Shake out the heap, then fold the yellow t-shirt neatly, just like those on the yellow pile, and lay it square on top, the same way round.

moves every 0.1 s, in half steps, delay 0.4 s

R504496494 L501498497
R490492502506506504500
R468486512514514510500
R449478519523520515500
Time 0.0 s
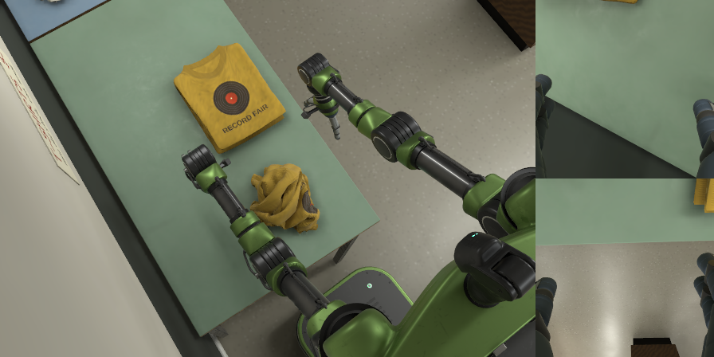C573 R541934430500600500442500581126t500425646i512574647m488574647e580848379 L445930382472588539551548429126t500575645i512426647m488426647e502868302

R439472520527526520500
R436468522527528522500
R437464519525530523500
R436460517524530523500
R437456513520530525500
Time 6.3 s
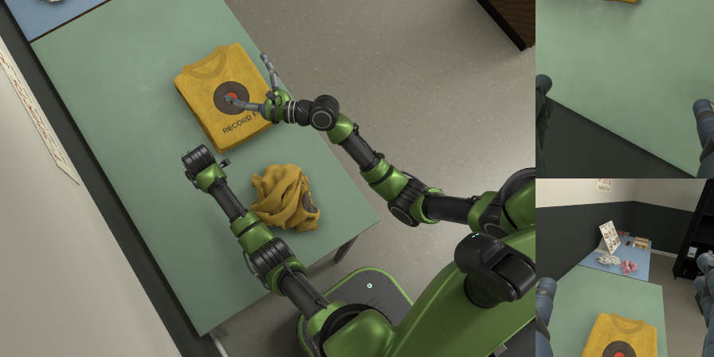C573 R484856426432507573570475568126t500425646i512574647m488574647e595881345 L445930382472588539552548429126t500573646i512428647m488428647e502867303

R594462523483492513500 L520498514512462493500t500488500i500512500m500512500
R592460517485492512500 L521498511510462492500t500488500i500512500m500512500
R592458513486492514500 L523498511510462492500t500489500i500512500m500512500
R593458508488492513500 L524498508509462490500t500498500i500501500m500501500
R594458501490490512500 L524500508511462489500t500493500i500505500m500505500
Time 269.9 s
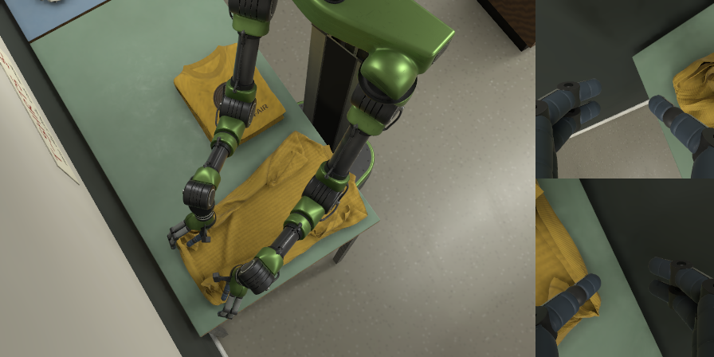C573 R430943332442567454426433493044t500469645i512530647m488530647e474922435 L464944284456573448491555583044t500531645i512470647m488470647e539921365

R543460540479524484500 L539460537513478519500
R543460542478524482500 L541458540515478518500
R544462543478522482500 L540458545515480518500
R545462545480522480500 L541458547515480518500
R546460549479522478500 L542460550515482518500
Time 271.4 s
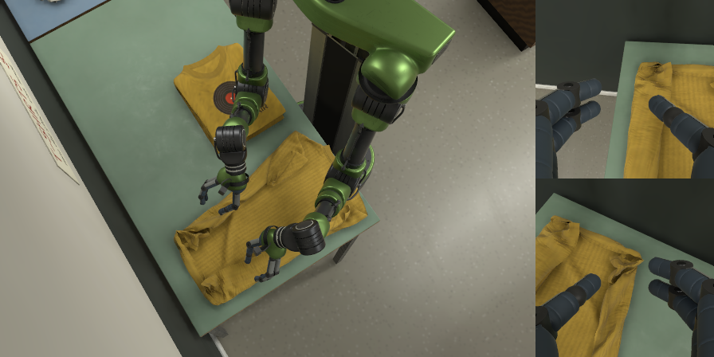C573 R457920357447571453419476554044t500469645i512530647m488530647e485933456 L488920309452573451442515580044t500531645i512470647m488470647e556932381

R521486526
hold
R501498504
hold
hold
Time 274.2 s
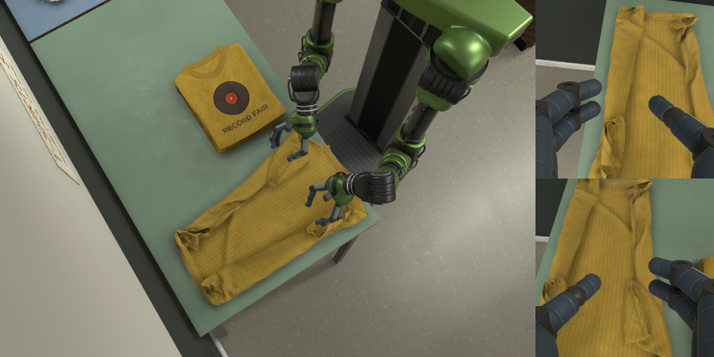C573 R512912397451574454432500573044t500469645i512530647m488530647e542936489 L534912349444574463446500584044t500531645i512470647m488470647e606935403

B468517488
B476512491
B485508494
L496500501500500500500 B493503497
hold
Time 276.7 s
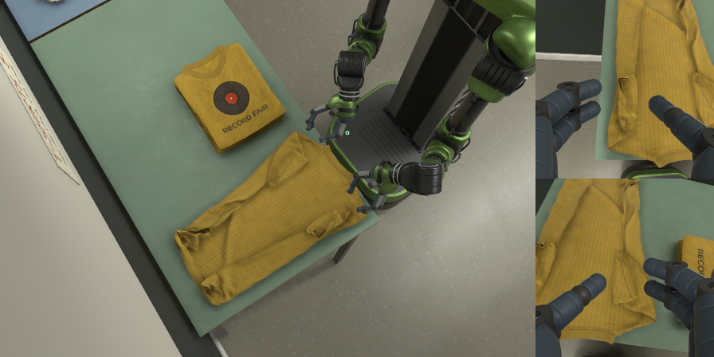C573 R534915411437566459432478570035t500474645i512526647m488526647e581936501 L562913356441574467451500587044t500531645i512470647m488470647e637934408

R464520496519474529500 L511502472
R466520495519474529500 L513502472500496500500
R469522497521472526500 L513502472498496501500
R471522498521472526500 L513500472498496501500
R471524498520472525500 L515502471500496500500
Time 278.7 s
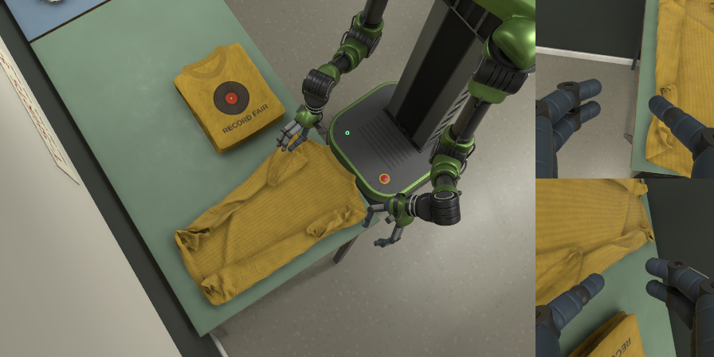C573 R512937407443550435449416481038t500472646i512527646m488527646e578936503 L573915332445574461443500582044t500531645i512470647m488470647e639932398

R502544516519464506500 L521502475
R504544518519462506500 L523500475500496500500
R507544519518462504500 L523500475500496500500
R508544522518462504500 L523500475500496500500
R509544524518462502500 L521500475500496500500
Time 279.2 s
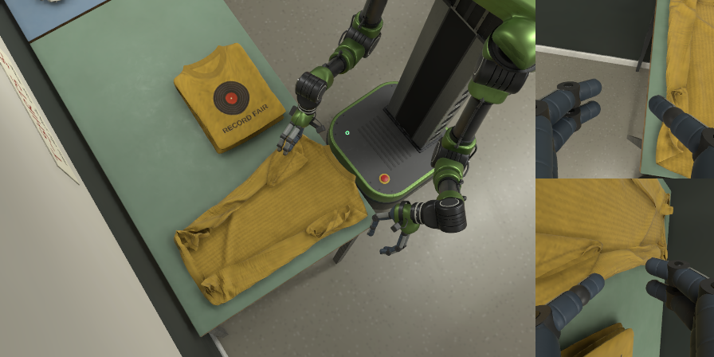C573 R512946409457556430462418457038t500472646i512527646m488527646e577936503 L577916326446573459440501580044t500531645i512470647m488470647e640931396

R512544526517462500500 L523500475500496500500
R513544529516462498500 L523500476500496500500
R514544531516462498500 L523502476501496502500
R514544533516462498500 L523500476499496503500
R514540533516462496500 L522500479498496501500
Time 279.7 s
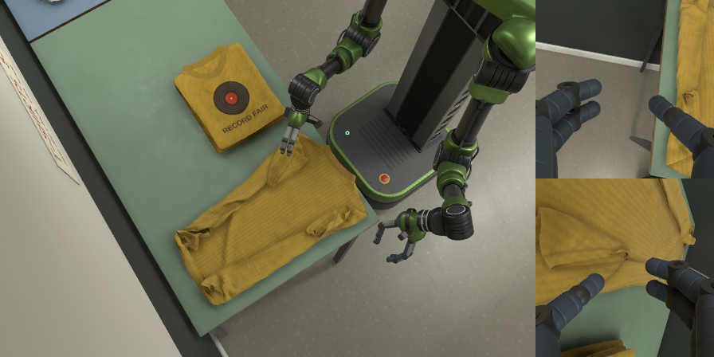C573 R514955413474565428478424439038t500472646i512527646m488527646e576936504 L581916320447574458438500578044t500531645i512470647m488470647e641931394

R512528526511472496500 L518498485
hold
L504498499
hold
hold
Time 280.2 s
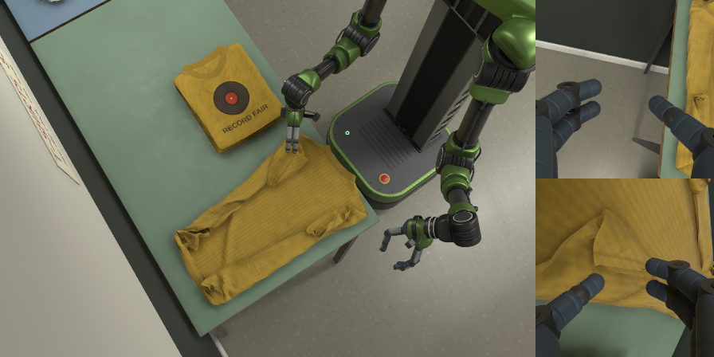C573 R517964419494573432495432427038t500472646i512527646m488527646e576936505 L586917315447573456436500577044t500531645i512470647m488470647e642930392

hold
hold
R501500502
L500498504
R500500500
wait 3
R502506499504502500500
R502512495509502501500
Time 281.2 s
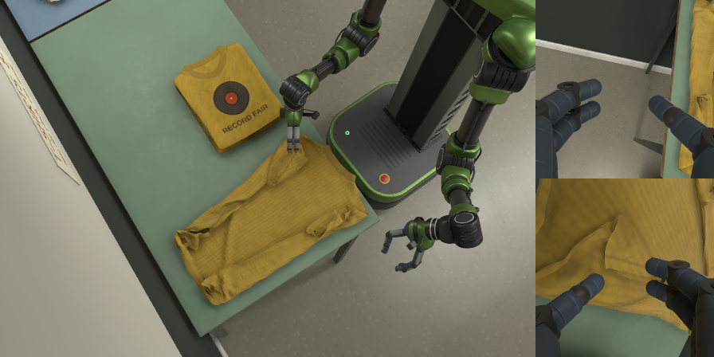C573 R518966420498574433498433426038t500472646i512527646m488527646e575936505 L586917314448573456436500577044t500531645i512470647m488470647e643930391

R505518490511504500500
R504520488511504500500
R504522488513504500500
R504520488511504500500
R502516489508504499500
R502510489
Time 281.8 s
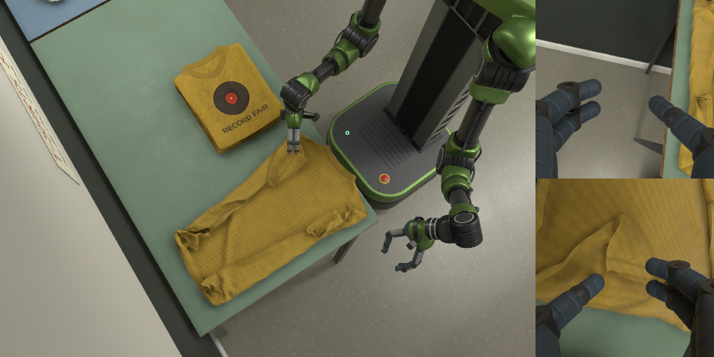C573 R518967419497577436497436424038t500472646i512527646m488527646e575935503 L586917314448573456436500577044t500531645i512470647m488470647e643930391

R500504487
R500500487
R500500487
R500500487
hold
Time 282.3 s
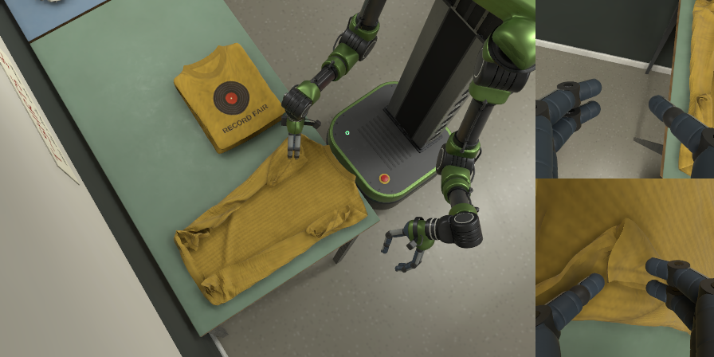C573 R518971416496581441494441419038t500472646i512527646m488527646e573934500 L586917314448573456436500577044t500531645i512470647m488470647e643930391

R500500496
hold
hold
hold
Rt500503500i500498500m500498500
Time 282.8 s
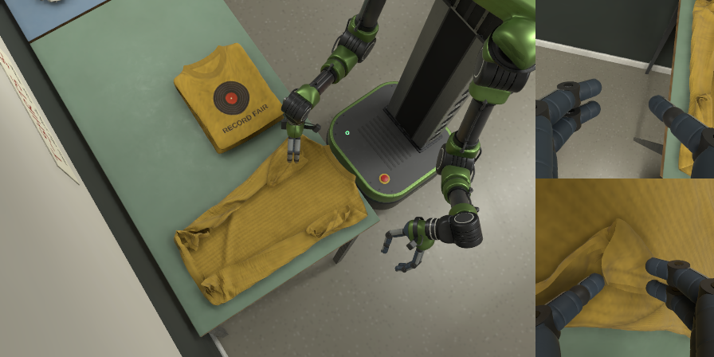C573 R518972413496581441494441419038t500472645i512527646m488527646e572934498 L586917314448573456436500577044t500531645i512470647m488470647e643930391

R499500503t500505500i500496500m500495500
R501502502t500505500i500496500
R500504500t500505500i500496500m500495500
Rt500505500i500496500m500495500
R500502500t500505500i500496500
R501502502t500505500i500496500m500496500
R501502502t500505500i500496500m500496500
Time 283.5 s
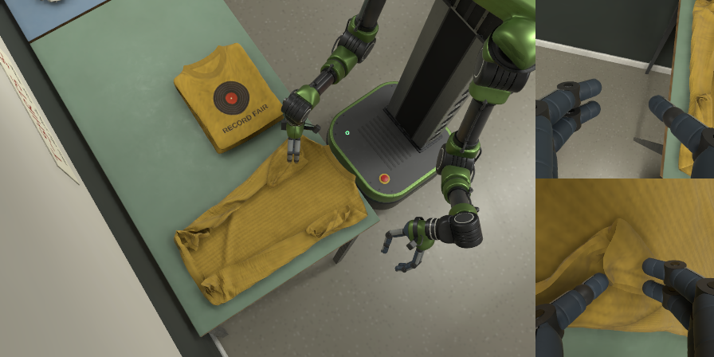C573 R518972412496581441494441419030t500477645i512524646m488523646e572934498 L586917314448573456436500577044t500531645i512470647m488470647e643930391

R501504502t500505500i500496500m500496500
Rt500505500i500496500m500496500
R501502502t500505500i500496500m500496500
R501502502t500505500i500496500m500495500
R501504502t500505500i500496500m500495500
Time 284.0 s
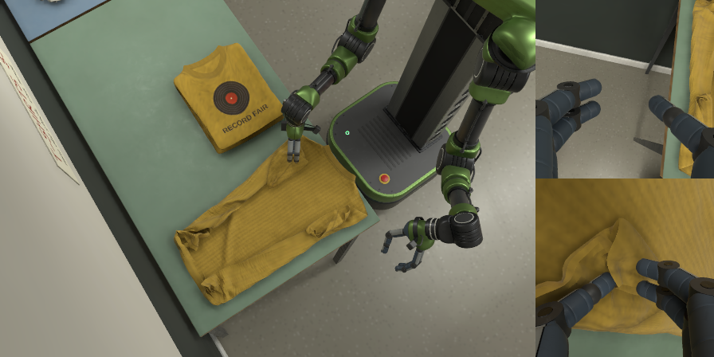C573 R518973412496581441494441419017t500484645i512518646m488517646e572934498 L586917314448573456436500577044t500531645i512470647m488470647e643930391

Rt500505500i500496500m500495500
Rt500505500i500496500m500495500
Rt500505500i500496500m500495500
Rt500505500i500495500m500495500
Rt500505500i500495500m500494500
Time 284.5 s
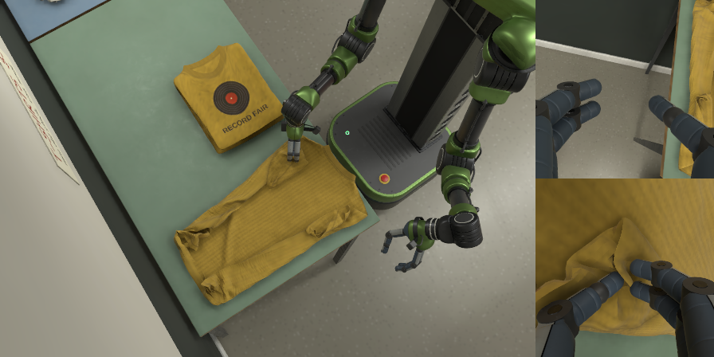C573 R518974412496581441494441419004t500491646i512513646m488511646e572934498 L586917314448573456436500577044t500531645i512470647m488470647e643930391

Rt500503499i500494500m500493499
Ri500493499m500492498
Ri500492499m500496498
Rt500505498i500496498m500496498
Rt500514493i500491495m500490495
Rt500522488i500485492m500483492
R501490502498500501500t500527484i500480490m500478489
R500472500494500500500i500480490
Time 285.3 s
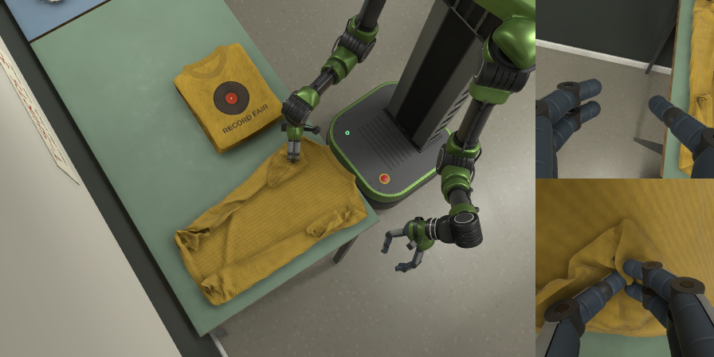C573 R518974412496581441494441419000t500493647i512507648m488507648e572934498 L586917314448573456436500577044t500531645i512470647m488470647e643930391

R502458499490500502500
R502448499485500501500m500481490
R504444500485500501500
R504444500485500501500
R504452500487498500500
hold
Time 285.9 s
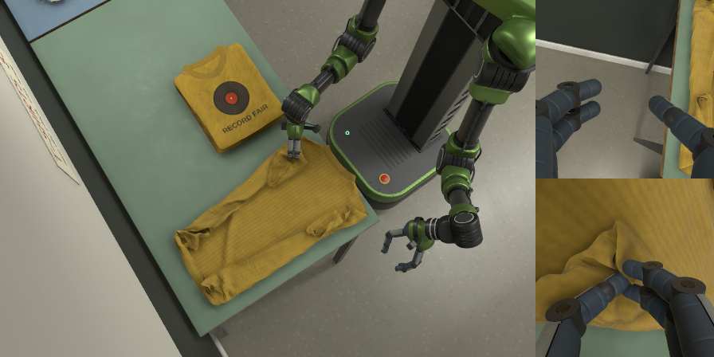C573 R518970412496579439495438421000t500496646i512507647m488503647e572934498 L586917314448573456436500577044t500531645i512470647m488470647e643930391

hold
hold
hold
hold
R501498502
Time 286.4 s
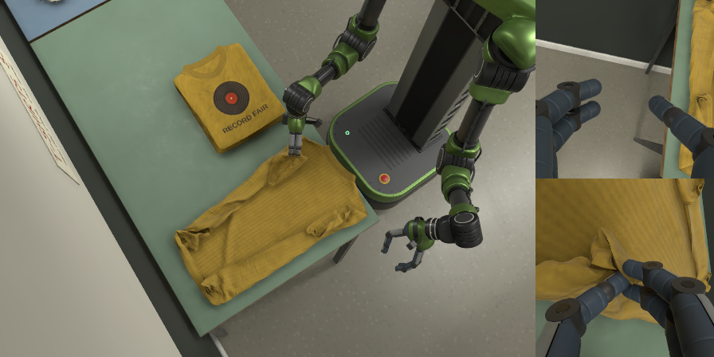C573 R519961411495573432495432427000t500496646i512507647m488504647e573934500 L586917314448573456436500577044t500531645i512470647m488470647e643930391

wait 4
R500492494498498501500
R498484484
R497478475498496501500
R500480472498494501500
R505492468502494499500
R511506466506494500500
R515518465508494499500
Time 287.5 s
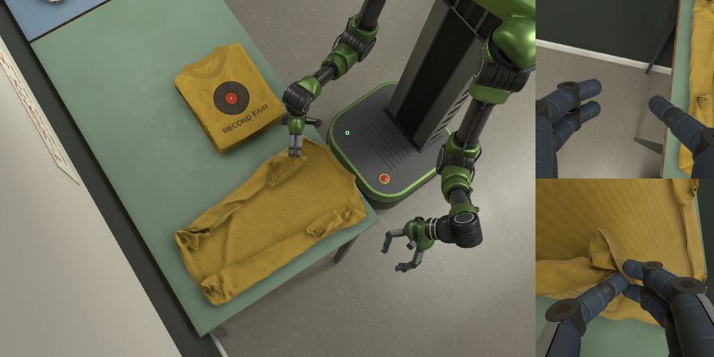C573 R518959409496573431496431427000t500496646i512507647m488504647e572934499 L586917314448573456436500577044t500531645i512470647m488470647e643930391

R516522464511494500500
R515528471513494500500
R512530476513494501500
R511534483513496500500
R509534484513496501500
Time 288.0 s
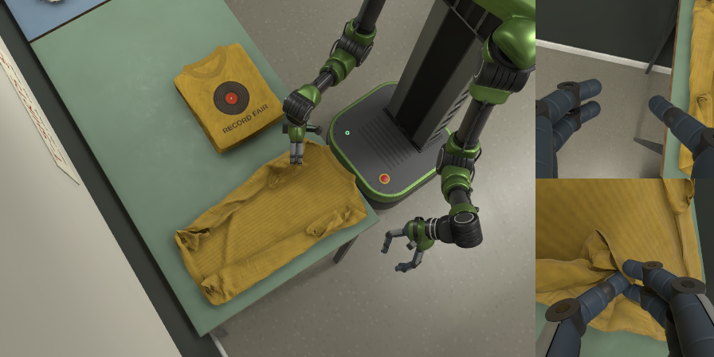C573 R520959402499575434499434425000t500496646i512507647m488504647e569932493 L586917314448573456436500577044t500531645i512470647m488470647e643930391

R510534486515496501500
R510532486513496501500
R507522491511498500500
hold
hold
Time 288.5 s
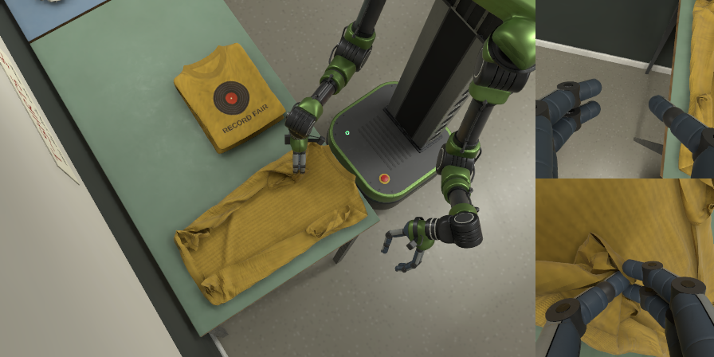C573 R522966398501581441502441419000t500496646i512507647m488504647e568930488 L586917314448573456436500577044t500531645i512470647m488470647e643930391

hold
hold
hold
hold
hold
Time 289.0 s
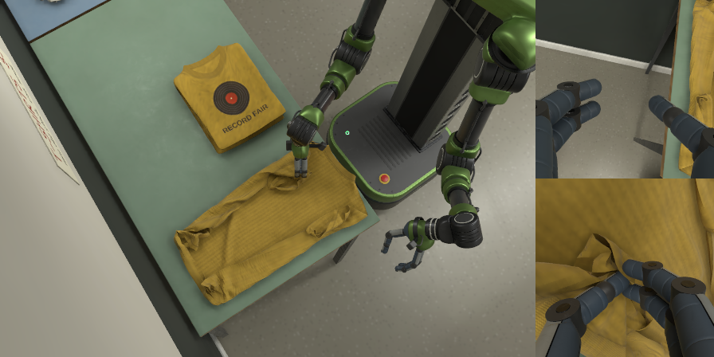C573 R523970396502584446503446416000t500496646i512507647m488503647e567929484 L586917314448573456436500577044t500531645i512470647m488470647e643930391

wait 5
R500506500
R501512497
R500516496
R500516496
R501512497
hold
hold
hold
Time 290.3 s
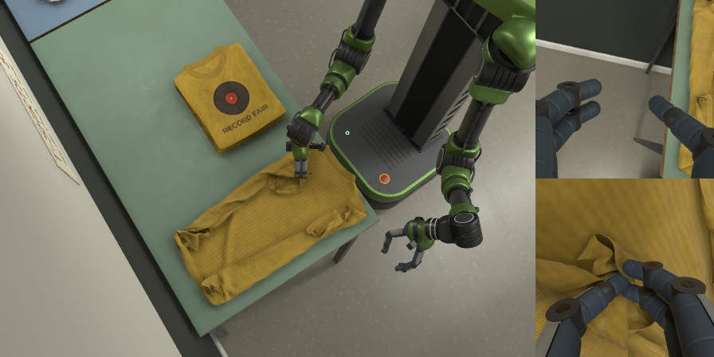C573 R523972395502584446503446416000t500496646i512507647m488502647e567929484 L586917314448573456436500577044t500531645i512470647m488470647e643930391

hold
Ri500481490m500483490
Rt500515490i500488493m500491493
Rt500496497i500504498m500508499
Rt500481500i500516500m500521501
Rt500480501i500519501m500520501
Rt500480502i500517501m500518501
Rt500486500i500508500m500508500
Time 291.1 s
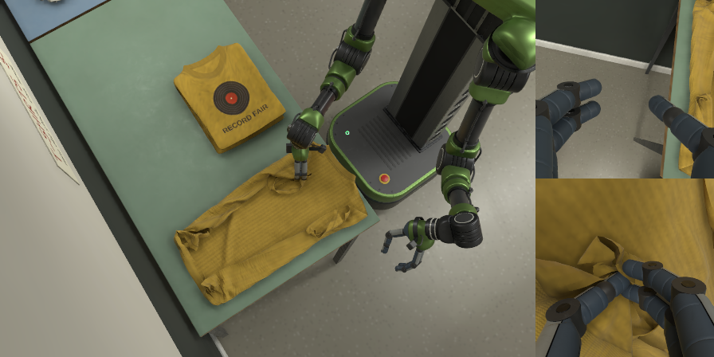C573 R524973395502584446503446416000t500496645i512507647m488502646e567929484 L586917314448573456436500577044t500531645i512470647m488470647e643930391

Rt500489500i500502500
Rt500490501
hold
hold
hold
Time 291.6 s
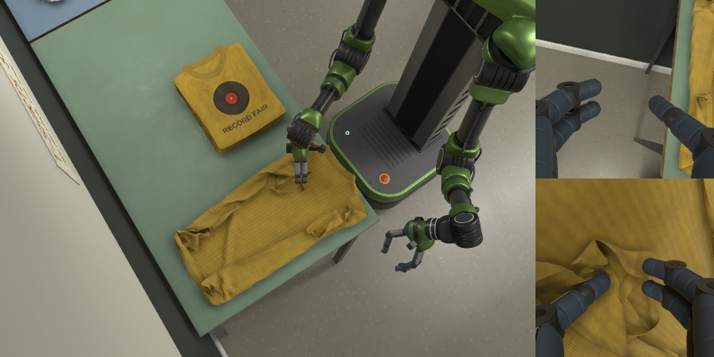C573 R524973395502584446503446416031t500477645i512526647m488524647e567928484 L586917314448573456436500577044t500531645i512470647m488470647e643930391

Rt500493502
hold
R500500504t500500502i500495500m500495500
R500494504t500502501
R500488504t500503501i500495500m500495500
R501482502t500505500i500497500
R502482499t500505499i500496499m500496499
R504486492498498501500t500502500i500499500m500499500
R506492487498496501500t500502499i500498499m500498499
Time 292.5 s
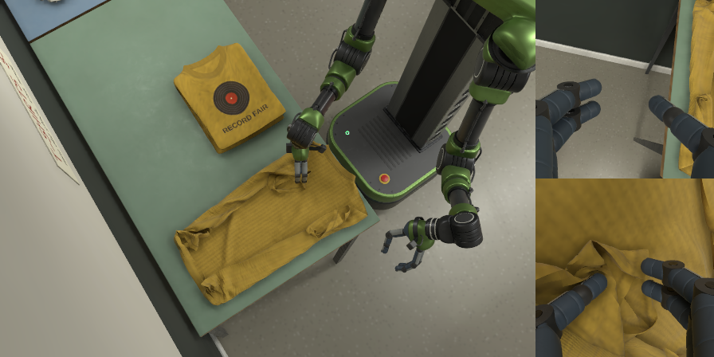C573 R523973395502584446503446416030t500475645i512522647m488522647e567928483 L586917314448573456436500577044t500531645i512470647m488470647e642930391

R507496485t500500501i500501500m500501500
R508500482500496500500
R508500482500496500500
R509502484500496500500
R505506490
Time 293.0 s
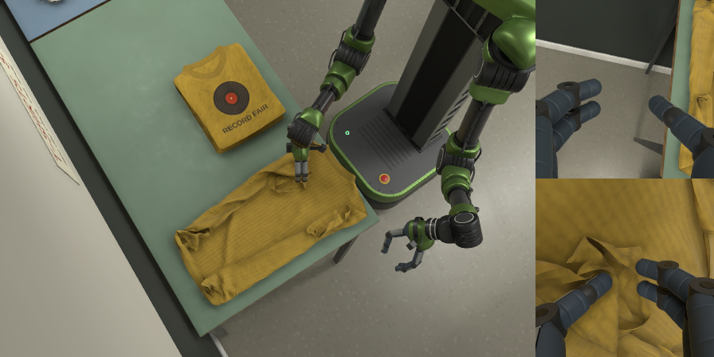C573 R524970394502584446504446416022t500480645i512518646m488518646e567928483 L586917314448573456436500577044t500531645i512470647m488470647e643930391

R503510497
R500514500
R501512502
hold
R501504504t500500499
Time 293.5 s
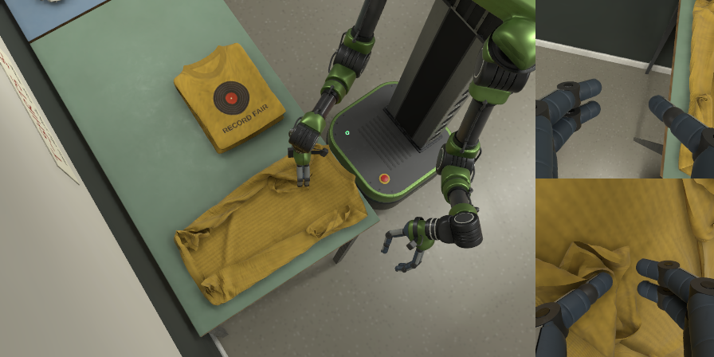C573 R525970390503584446506446416022t500480646i512519646m488519646e567927480 L586917314448573456436500577044t500531645i512470647m488470647e643930391

hold
hold
hold
hold
Rt500503501i500496501m500496501
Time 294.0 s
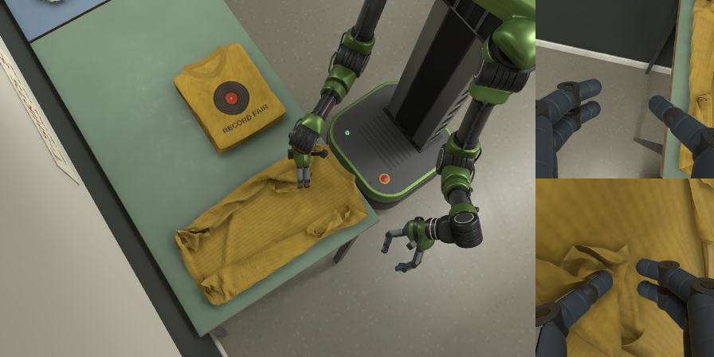C573 R525973389503584446506446416022t500480646i512519646m488519646e567927480 L586917314448573456436500577044t500531645i512470647m488470647e643930391

hold
Rt500504500i500496500m500495500
Rt500505500i500494500m500494500
Rt500505500i500494500m500494500
Rt500505500m500494500
Rt500505500i500494500m500494500
Rt500505500i500494500m500494500
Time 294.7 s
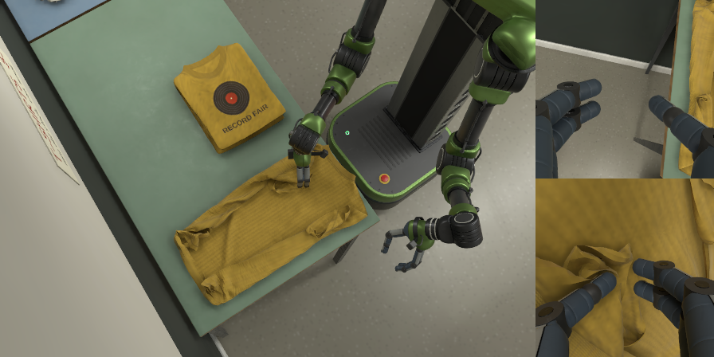C573 R525973390503584446506446416013t500485645i512515647m488514647e567927480 L586917314448573456436500577044t500531645i512470647m488470647e643930391

Rt500505500i500494500m500494500
Rt500505500i500494499m500494499
Rt500505500i500494499m500494499
Rt500505500
Rt500507496i500494497m500494497
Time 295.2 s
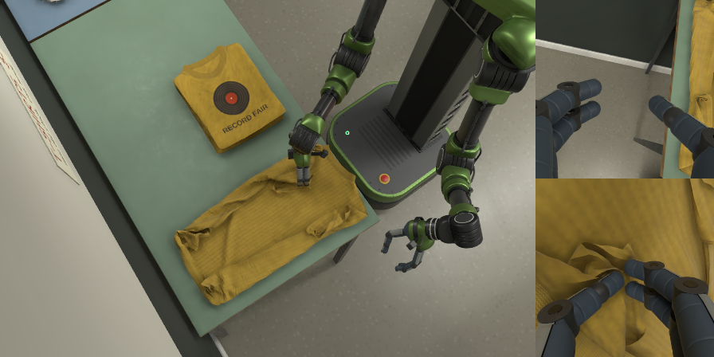C573 R525973390503584446506446416000t500492646i512506647m488506647e567927480 L586917314448573456436500577044t500531645i512470647m488470647e643930391

Rt500516491i500487494m500486493
Rt500524485i500481489m500480489
Ri500481490
R501490497
R504482492497500499500
R506472487496500500500
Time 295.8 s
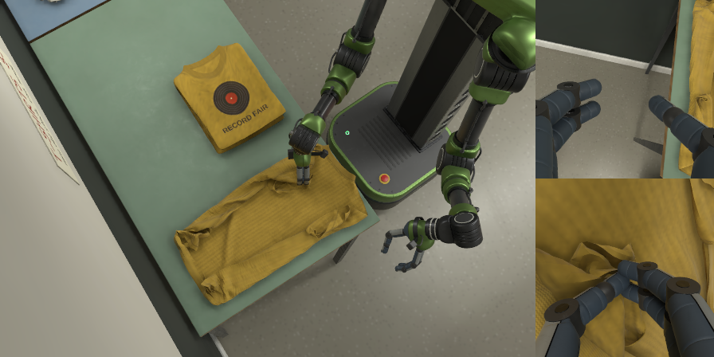C573 R525973390503584446506446416000t500496645i512502646m488502646e567927480 L586917314448573456436500577044t500531645i512470647m488470647e643930391

R506468487
R508466486496500500500
R506466487496500500500
R505474490
hold
hold
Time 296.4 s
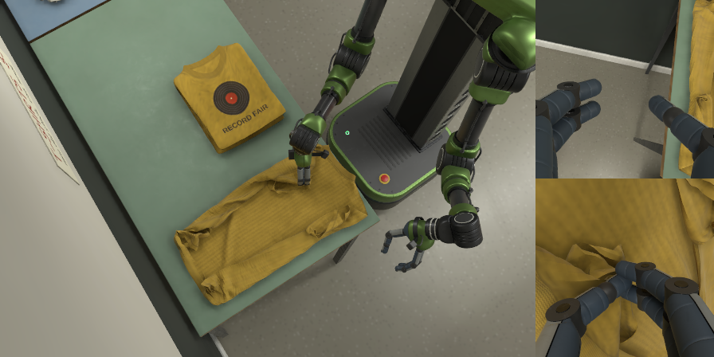C573 R526970388504583445506444417000t500498644i512500646m488500646e566926479 L586917314448573456436500577044t500531645i512470647m488470647e643930391

hold
hold
hold
hold
R499492509496500500500 L488502502491506499500t500498500i500503500m500503500
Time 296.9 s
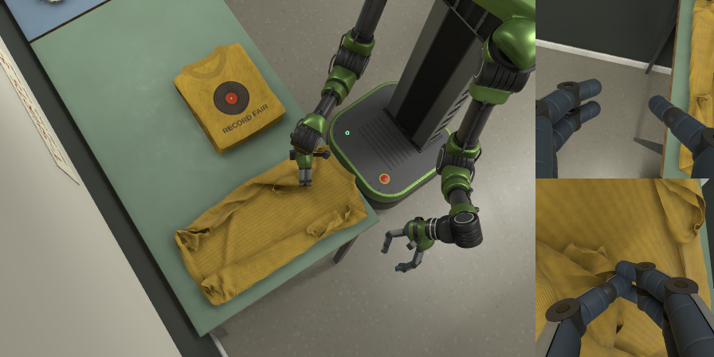C573 R527965385504582443506443418000t500498644i512500646m488500646e566926478 L586917314448573456436500577044t500531645i512470647m488470647e643930391

R496486517494500500500 L476508505484514497500t500495500i500505500m500505500
R494480524491502499500 L466512506477518496500i500504500
R493478526491502499500 L462514508474522495500i500503499m500503499
R493478526491502499500 L461516510472522493500t500491498i500507498m500507498
R493478526491502499500 L462516512472524493500t500499500i500501500m500501500
R494478524491502499500 L462516512472524493500i500499501
R493478526491502499500 L461514515473524495500
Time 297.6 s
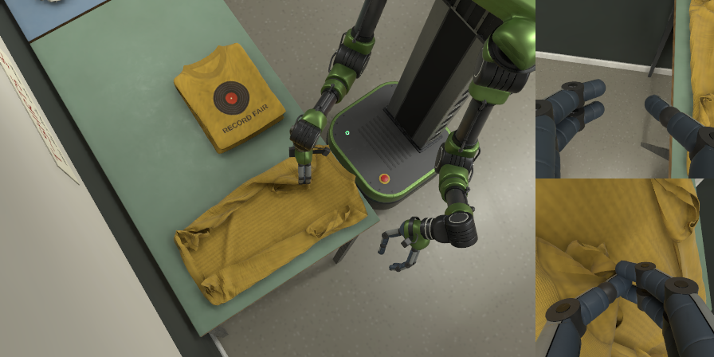C573 R526963387504580440505440420000t500498644i512500646m488500646e566927480 L583918314446570454441508580036t500527645i512474647m488474647e642930392

R493478526491502499500 L459514517474526495500
R493478526492504501500 L460516519474526495500
R489482528492504501500 L461518521474526493500
R484486527494506500500 L462518523474526495500
R483488528494506500500t500497502i500504501m500504501 L462516525474528495500
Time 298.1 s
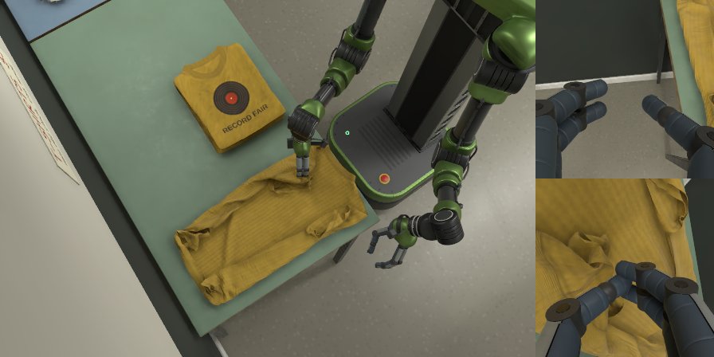C573 R524959392503576436504435424000t500498644i512500646m488500646e567929485 L574922316441563450456526586033t500525645i512476647m488476646e640931395

R483490528494506500500 L463516527474528495500
R481490529494506500500m500503500 L464516528474530493500
R481490529494506500500t500499500 L464518530474530493500
R481490529494506500500 L465520532476530492500
R481492529494506500500i500499500m500499500 L464520535476530494500
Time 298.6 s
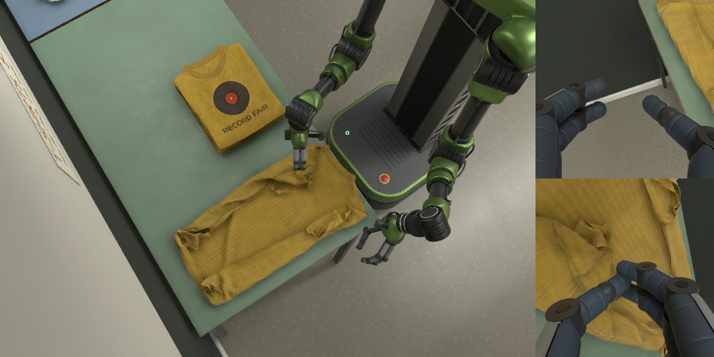C573 R522956397501573432501432427000t500496645i512503647m488503647e568931489 L566925320434557451473543586033t500525645i512475647m488476646e638932398

R487494522t500500499 L465520539476530494500
L467520538476532494500
L468520540476532494500
Rt500501500i500499499m500499499 L469522542478532493500
L469524543478534493500
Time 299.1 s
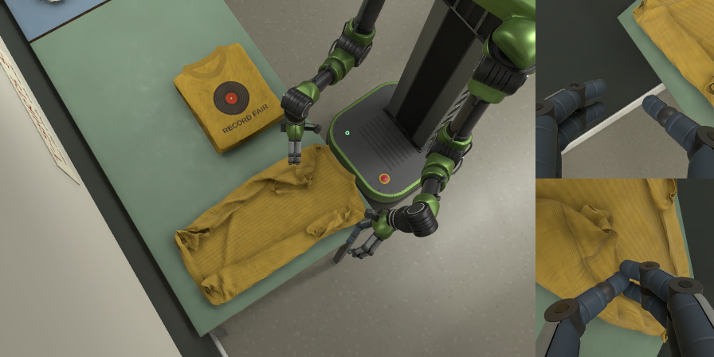C573 R518954402498570429498429430000t500496645i512504647m488504647e569932493 L558929326427552456494559581033t500525645i512475647m488476646e637933402

L472524545478534493500
L474524546478534493500
L475524548478534493500
L476524550478536493500
L478526551478536493500
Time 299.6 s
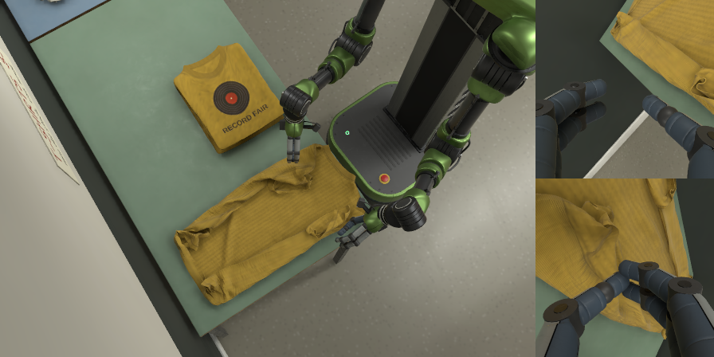C573 R517954403497570428498428430000t500496645i512503646m488503646e569932494 L552934334420549466514571569033t500525645i512475647m488476646e637933405

L481528552480536492500
L481528552480536492500
L484528553480538492500
L486528554480538492500
L489530555480538492500
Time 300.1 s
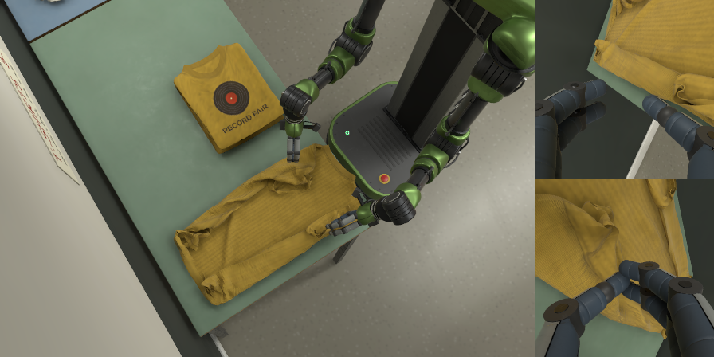C573 R517954403497570428498428430000t500496645i512504646m488504646e569932494 L546940344415549479532579552033t500525645i512475647m488476646e636934408

L491532555482538492500
L493532556482540492500
L495532555482540492500
L498532556484540491500
L500532558484540491500
